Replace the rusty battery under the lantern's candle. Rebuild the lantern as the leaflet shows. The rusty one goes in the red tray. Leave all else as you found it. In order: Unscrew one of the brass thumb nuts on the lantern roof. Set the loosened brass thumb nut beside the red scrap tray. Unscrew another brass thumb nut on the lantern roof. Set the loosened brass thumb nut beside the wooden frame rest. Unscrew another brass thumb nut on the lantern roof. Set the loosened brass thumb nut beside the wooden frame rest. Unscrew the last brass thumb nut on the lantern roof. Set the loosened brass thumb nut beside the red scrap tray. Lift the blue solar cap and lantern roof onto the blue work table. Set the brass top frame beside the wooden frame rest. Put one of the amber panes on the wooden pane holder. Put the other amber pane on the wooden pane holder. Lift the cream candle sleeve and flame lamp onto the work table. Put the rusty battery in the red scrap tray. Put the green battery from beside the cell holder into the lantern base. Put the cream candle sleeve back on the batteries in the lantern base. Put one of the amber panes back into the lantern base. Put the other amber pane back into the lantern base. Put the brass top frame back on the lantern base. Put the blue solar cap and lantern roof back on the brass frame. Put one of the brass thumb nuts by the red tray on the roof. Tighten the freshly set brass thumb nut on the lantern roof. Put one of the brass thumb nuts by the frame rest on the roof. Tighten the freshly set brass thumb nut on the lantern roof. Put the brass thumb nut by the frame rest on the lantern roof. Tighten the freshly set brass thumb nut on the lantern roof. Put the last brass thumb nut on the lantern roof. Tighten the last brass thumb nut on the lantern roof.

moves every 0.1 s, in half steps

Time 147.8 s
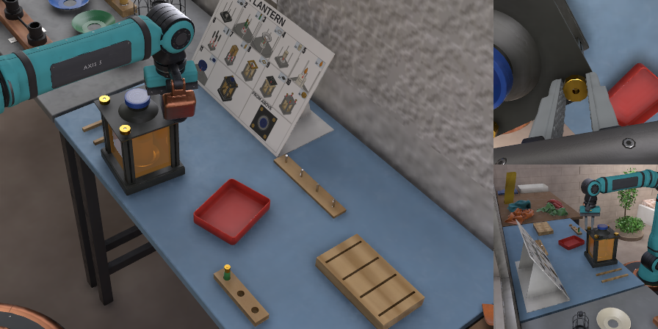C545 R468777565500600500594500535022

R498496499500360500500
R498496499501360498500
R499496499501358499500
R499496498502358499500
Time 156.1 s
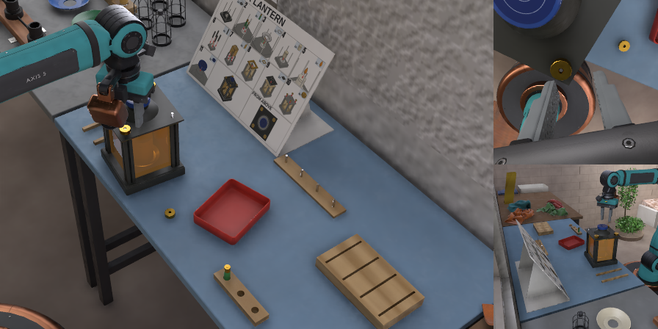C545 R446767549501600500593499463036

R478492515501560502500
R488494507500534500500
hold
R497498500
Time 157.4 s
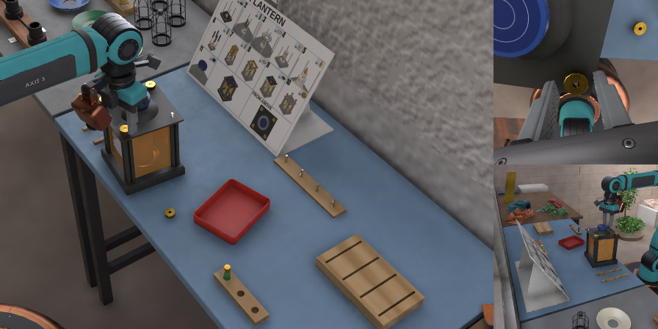C545 R443775551500600500580500440036

R498522497
hold
hold
hold
R499498498500500500464
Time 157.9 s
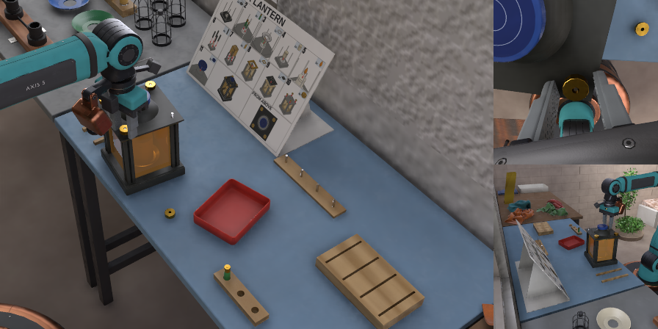C545 R443777550500600500580500440036

hold
hold
hold
R497498500502492499500
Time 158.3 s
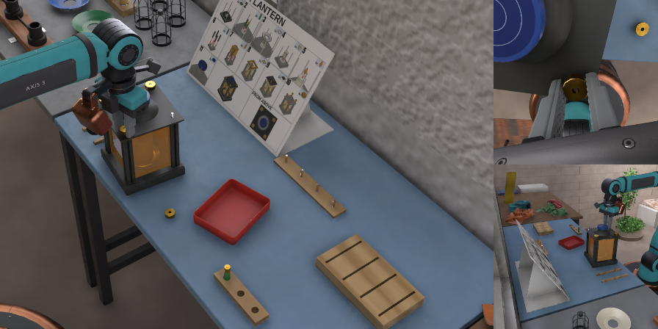C545 R443777550500600500580500440022

R497498500500454500500
R497498500500410500500
R499498498500376500500
R497498499500362500500
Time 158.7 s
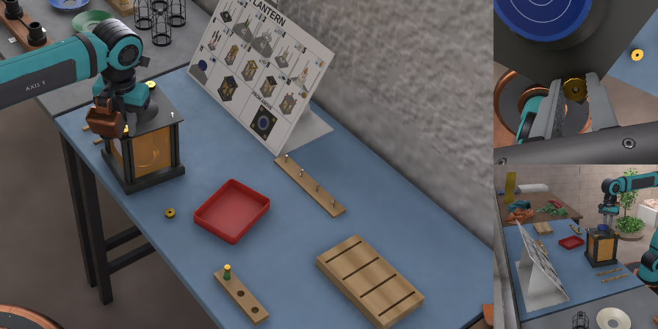C545 R443777550500600500599500485022

R498498501500358500500
R498498500500358500500
R498498500500358500500
R498498499500358500500
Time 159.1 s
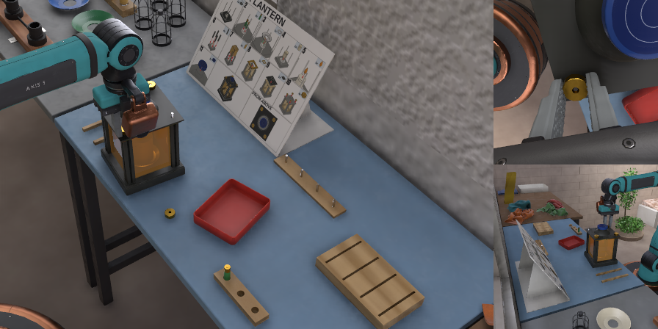C545 R443777550500600500579500562022

R498498499500358500500
R497498500500358500500
R497498499500358500500
R497498499500358500500
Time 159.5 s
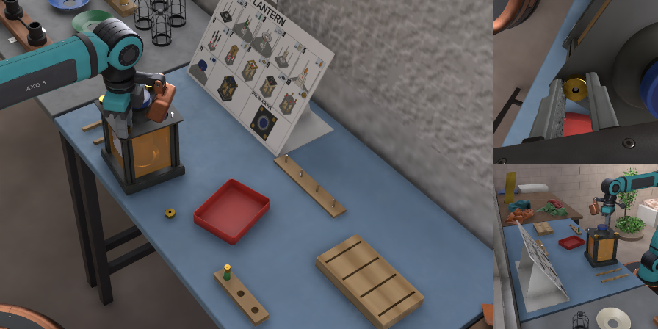C545 R443777551500600500509500600022

R498498498500358500500
R498498498500358500500
R498498500500358500500
R496498498500358500500
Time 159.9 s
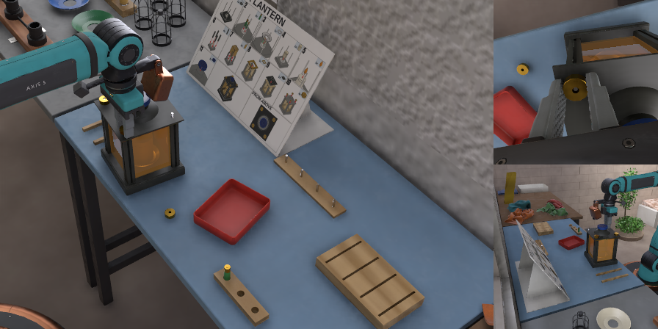C545 R443777551500600500441500581022

R498498499500358500500
R499498499500358500500
R497498499500358500500
R497498499500358500500
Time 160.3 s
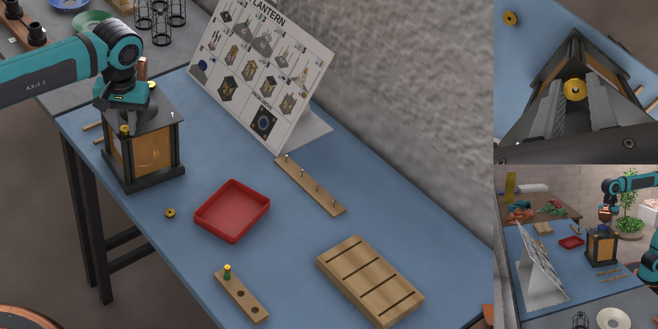C545 R443777551500600500400500502022

R498498498500358500500
R498498498500358500500
R499498498500358500500
R498498499500358500500
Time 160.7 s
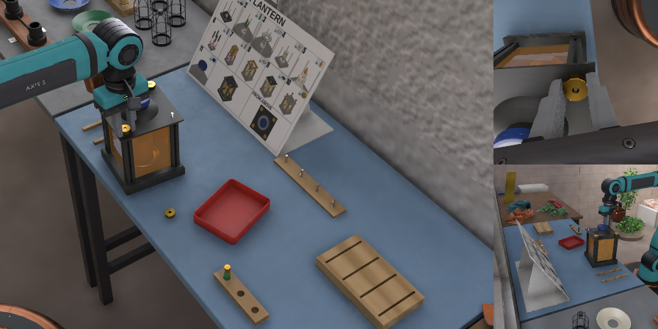C545 R443777551500600500430500428022

R498498499500358500500
R499498498500366500500
R499498498500402500500
hold
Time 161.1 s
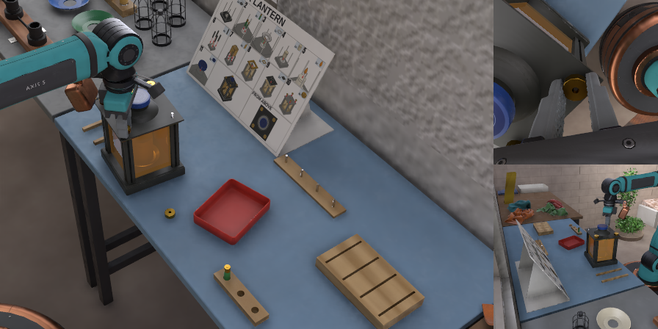C545 R443777551500600500493500400022

hold
hold
hold
hold
R498498498500500500512
